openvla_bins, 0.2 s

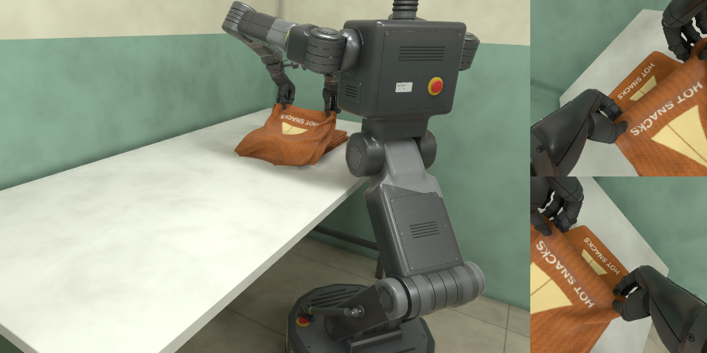R 240 -244 1560, -7 97 24, 31 -21 93, 3, tips 13 39 123, 22 57 126, 4 58 125, -13 53 122, -28 53 109. L 80 -286 1650, -12 96 26, -64 13 -76, 3, tips 20 -41 123, 21 -60 125, 4 -57 125, -13 -53 122, -28 -55 109. Base. Camera 481, 3 -93 -37

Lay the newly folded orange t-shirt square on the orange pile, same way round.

134 134 141 128 128 128 0 128 128 128 128 128 128 128 128 128 128 128 128 128 128 128 134 134 141 128 128 128 0 128 128 128 128 128 128 128 128 128 128 128 128 128 128 128 128 128 128
